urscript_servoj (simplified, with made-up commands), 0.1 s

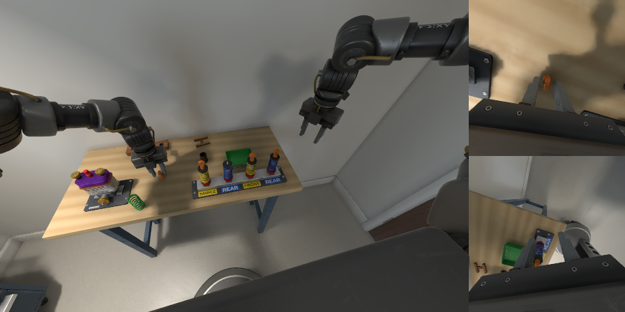R joints 126 48 -126 109 -76 20 25, 489 -381 197, 0 0 -100, -86 -50 0, 45. L joints 101 16 -127 83 -58 14 -17, 585 191 34, 0 0 -100, 10 -100 0, 30. Torso joints 740. Base. Camera 126 -19 584, 64 -16 -75, -23 -97 0
right: servoj([2.2039, 0.8369, -2.1929, 1.8968, -1.3197, 0.3447, 0.4442])
right: rq_move(151)
left: servoj([1.7681, 0.2826, -2.2122, 1.4561, -1.0102, 0.2512, -0.2905])
left: rq_move(185)
set_torso([0.740])
set_base([0.000, 0.000, 0.0000])

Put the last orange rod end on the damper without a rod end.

right: servoj([2.2034, 0.8367, -2.1930, 1.8959, -1.3195, 0.3449, 0.4435])
left: rq_move(254)
set_base([0.000, 0.000, -0.0001])
